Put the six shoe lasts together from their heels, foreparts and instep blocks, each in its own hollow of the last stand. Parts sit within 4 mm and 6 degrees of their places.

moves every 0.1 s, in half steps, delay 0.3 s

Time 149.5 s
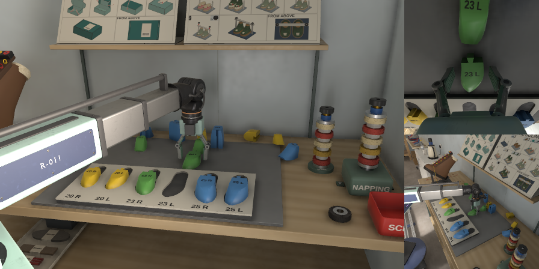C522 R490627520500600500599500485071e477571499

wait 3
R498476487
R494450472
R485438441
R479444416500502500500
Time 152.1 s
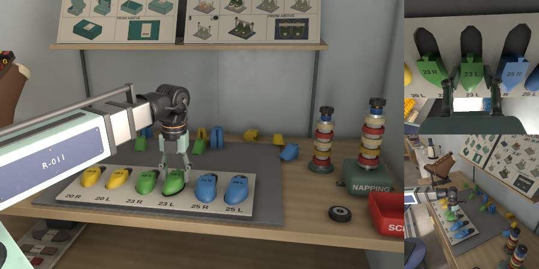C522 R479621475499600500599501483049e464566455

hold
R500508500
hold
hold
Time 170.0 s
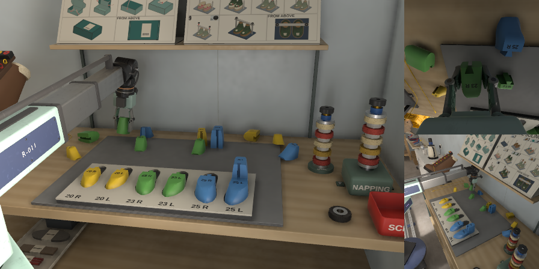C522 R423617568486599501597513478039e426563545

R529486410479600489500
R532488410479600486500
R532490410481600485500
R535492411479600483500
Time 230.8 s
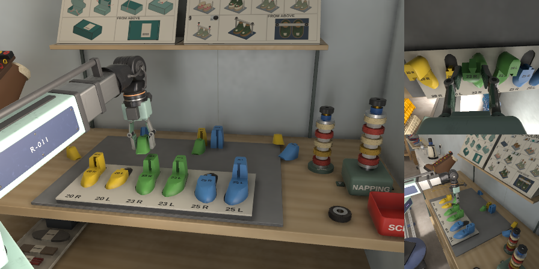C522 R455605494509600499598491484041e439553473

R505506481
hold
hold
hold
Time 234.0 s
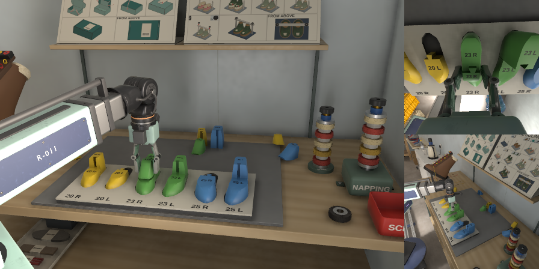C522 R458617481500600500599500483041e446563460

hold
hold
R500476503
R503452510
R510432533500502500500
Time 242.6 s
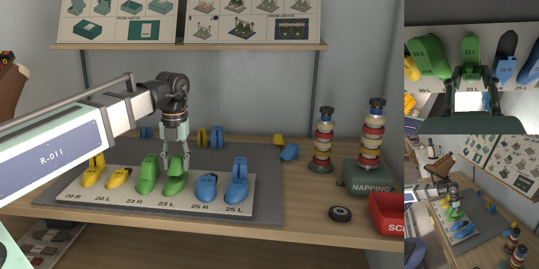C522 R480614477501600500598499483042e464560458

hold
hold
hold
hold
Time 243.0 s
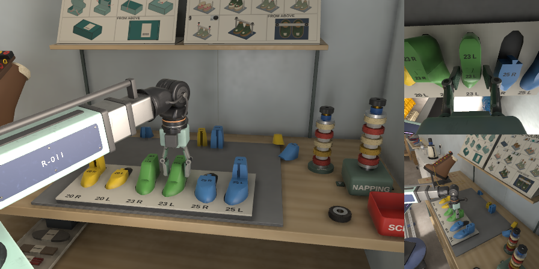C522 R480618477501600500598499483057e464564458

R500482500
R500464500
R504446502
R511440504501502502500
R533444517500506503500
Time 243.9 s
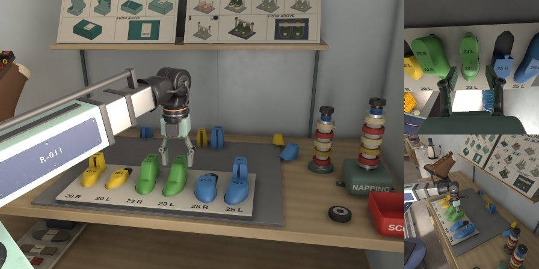C522 R481609478500600500598500482059e466556459

R647502581498530504500
R650510582498530504500
R650514582498530504500
R650518582500530503500
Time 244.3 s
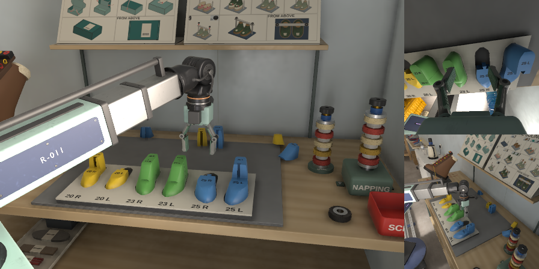C522 R499605488498600500595502470069e483553470

R650520582500530503500
R650524582500530503500
R649526583500528503500
R649524583498528504500
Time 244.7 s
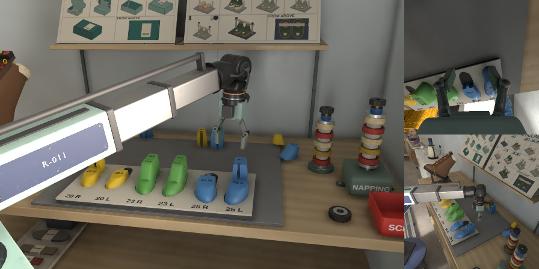C522 R523607502495600499589504454069e508554485

R647524581498530504500
R643524579498528504500
R633522572498526501500
R605518556498520501500
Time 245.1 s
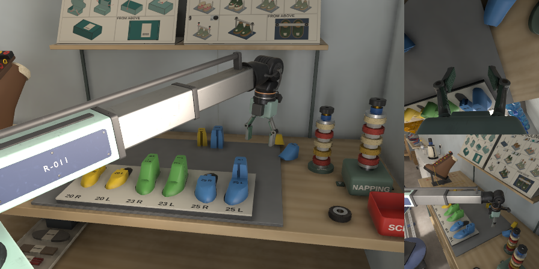C522 R547611515493600499580505440069e533557499

R573516540498516501500
R540510523
R518506511
hold
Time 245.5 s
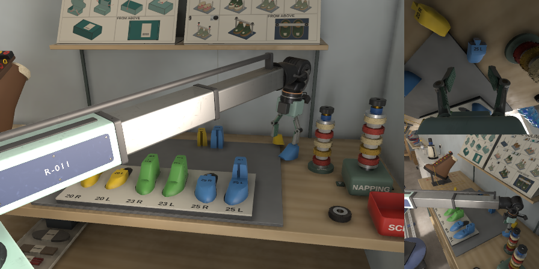C522 R568615528491600499570506429069e555560512

hold
hold
hold
hold
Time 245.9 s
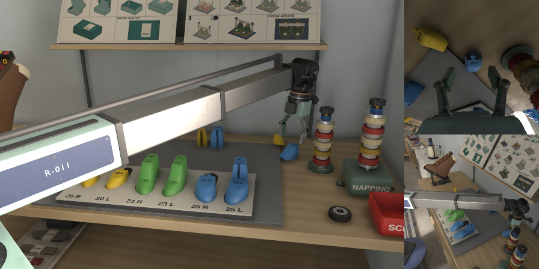C522 R574616530490600499567506426069e560561515

R496500501505500496500
R490500503510500493500
R477498503516502485500
R468498501523504480500
R467498490529506475500
R472498476534506472497
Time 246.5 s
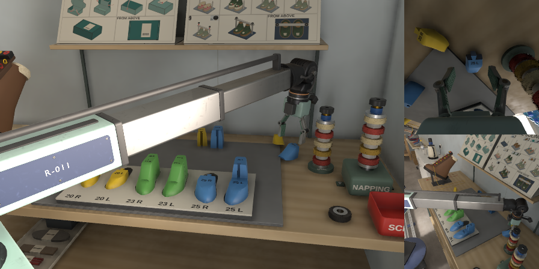C522 R573616531493600502567506426069e559561514

R487498467534506472500
R501498464532504473500
R510498470526504478500
R513502478518502484500
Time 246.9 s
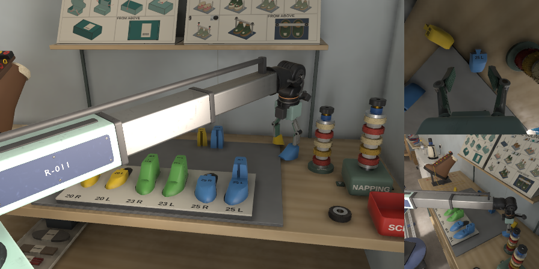C522 R568616529506598518566509426068e547561504

R512520493511502492500
R512540509
R513554518
R513558520
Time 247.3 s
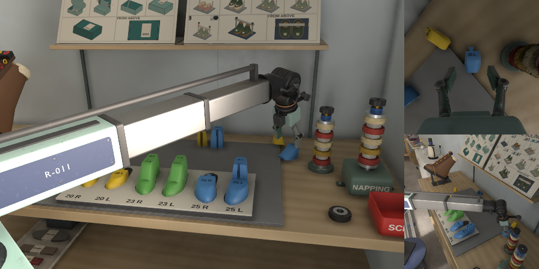C522 R569616524518593531566512426066e540564491

R511550517
R508538514
R503522508
hold
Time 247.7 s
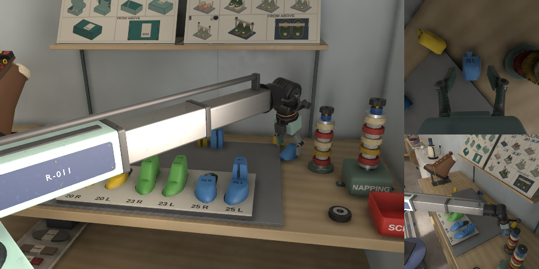C522 R571624527519593533566513426066e541571492

hold
R500500500500500500467
hold
R501502502
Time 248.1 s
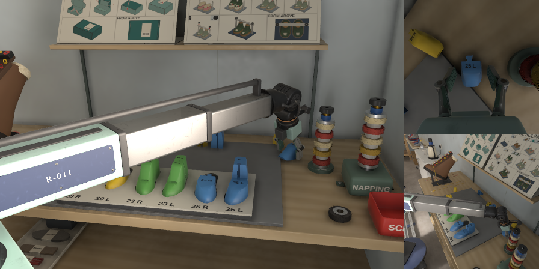C522 R572628528519593533566513426066e542575493

hold
hold
hold
hold
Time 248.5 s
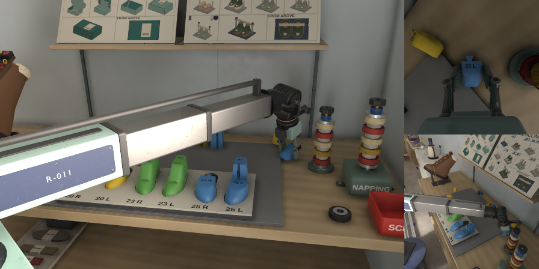C522 R572628528519593533566513426046e542575494

hold
R500492500
R499480498
R492464489499496498500
R479452473499492496500
R459444446498484494500
R438440422498476491500
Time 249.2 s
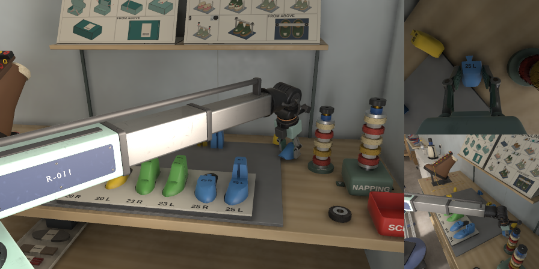C522 R572626528519593532566513426045e542574494

R419438401497468490500
R408438389498464487500
R403438383498462487500
R402442378498462487500
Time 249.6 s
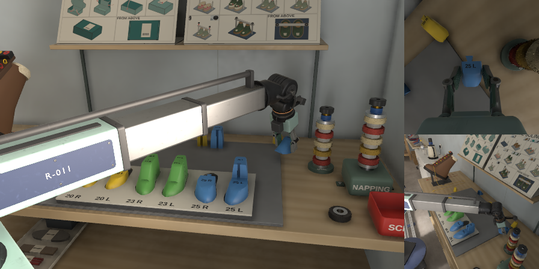C522 R565617519519592533573509432045e537567486

R402450378496462488500
R402458378495462486500
R402470378496462485500
R402480378496462485500
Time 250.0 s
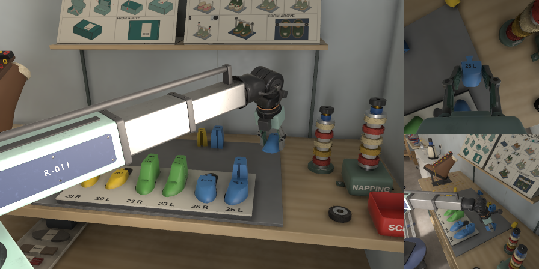C522 R550607500519591536586502449045e521559467

R404492384496464485500
R413500393498468487500
R431508416497474490500
R451514439497482492500
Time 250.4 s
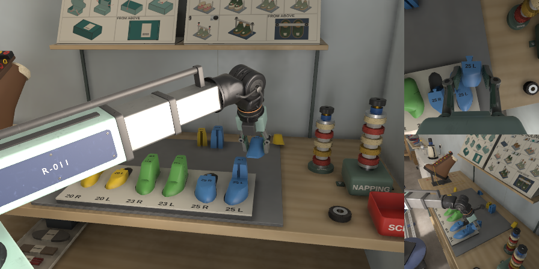C522 R534603480519591538595494469045e505555447

R472512466
hold
R496502495500498500500
hold
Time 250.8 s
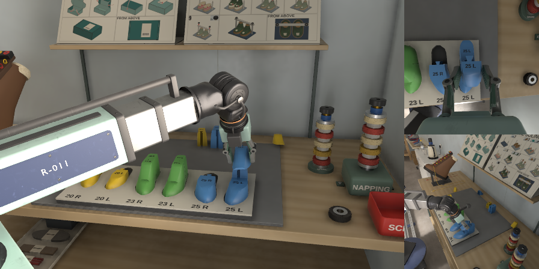C522 R524604466519590540598488482045e493556432

hold
hold
hold
R500504500503500500500
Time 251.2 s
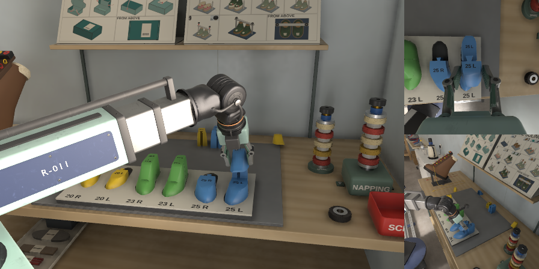C522 R523604465518590540598487484045e491557430

R499510498
R499512498503500500500
R497512500
R497508502
R496506505
R496506505501500504500
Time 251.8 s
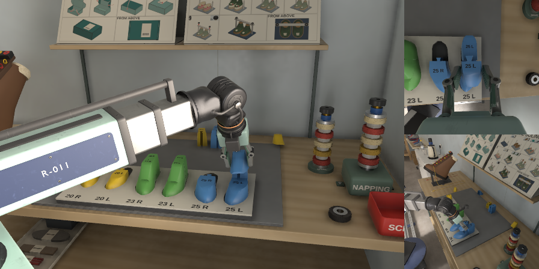C522 R522606465518590541598488484045e491558429

R500506503503500510500
R504506499503500518500
R506506498504500522500
R506506498
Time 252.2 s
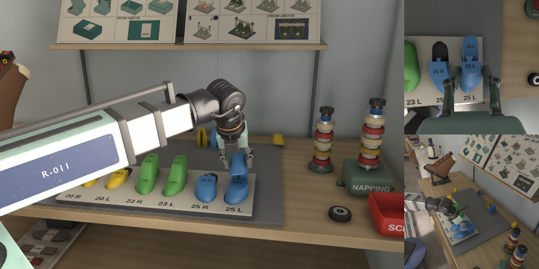C522 R522607466518589541598488483045e491559429

hold
R500500500501500504500
hold
hold
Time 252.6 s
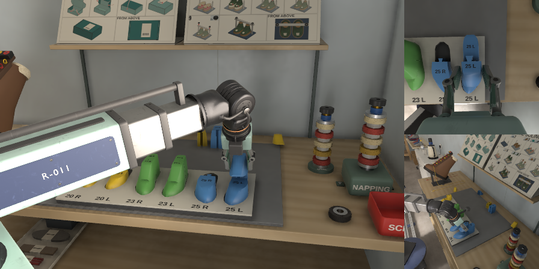C522 R523608466509590543599498483045e496560429

hold
R500510500
R500520500
R500528500
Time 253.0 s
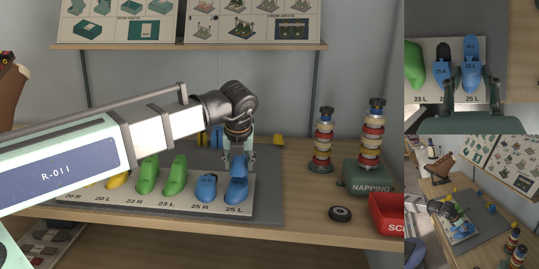C522 R523608466507590543599500483045e497560429

R500530500
R500530500
R500530500
R500524500
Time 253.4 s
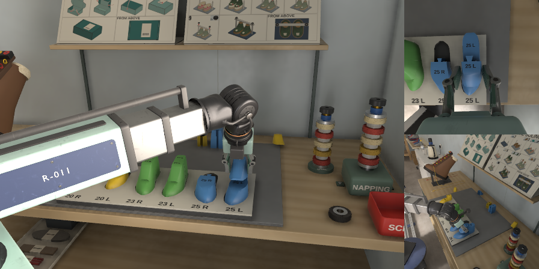C522 R523611466507590543599500483045e497562429

R500518500500500500516
R500512500
hold
hold
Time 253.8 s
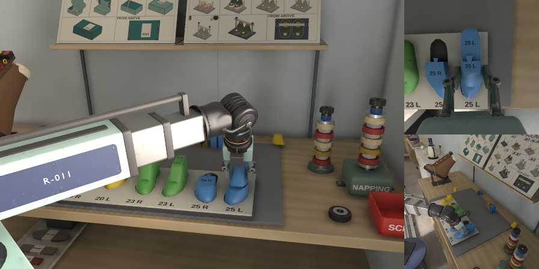C522 R523616466507590543599500483045e497566429

hold
hold
R500502500500500500460
R500500500500500500460
R500500500500500500460
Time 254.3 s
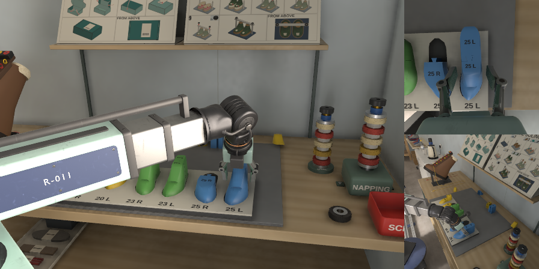C522 R523617466507590543599500483062e497567429

R500500500500500500460
R500500500500500500490
R500500500500500500490
R500500500500500500490
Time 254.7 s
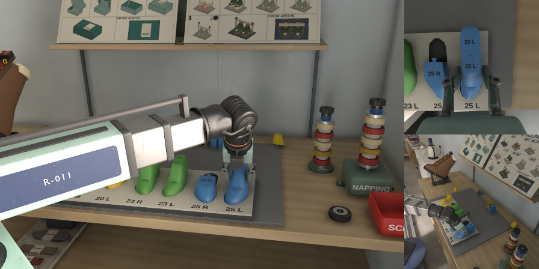C522 R523617466507590543599500483046e497567429

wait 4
R500498497494500499500
R500494497490500500500
R500492497488500501500
R500490497487500502500
R499490496487500502500
R499490496486500501500
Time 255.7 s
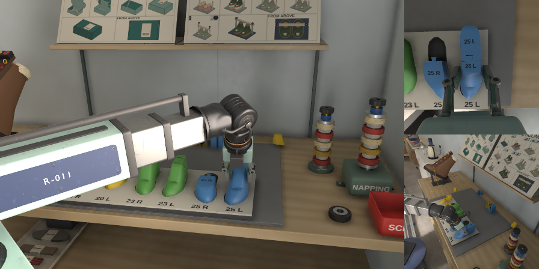C522 R523616465507591540599500483046e497567429

R498496494
R498504494
R499510496
R499510496
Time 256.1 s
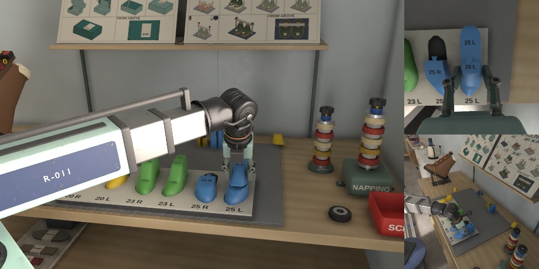C522 R523615465506594534599500483046e498564433

R499508496
hold
hold
R499504496
